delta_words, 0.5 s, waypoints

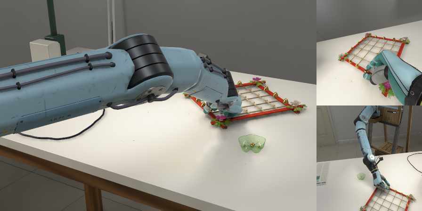R 125 563 1362, -42 68 60, 82 0 58, 5, tips 15 32 125, 15 60 126, 6 44 71, -10 41 63, -22 39 57. Camera 586, -2 37 93, 100 4 0

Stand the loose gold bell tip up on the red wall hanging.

R right 2 down 4 near 6 tipnear 7 tipright 5 close 2t500501500i500499500m500500500r500500501l501500499
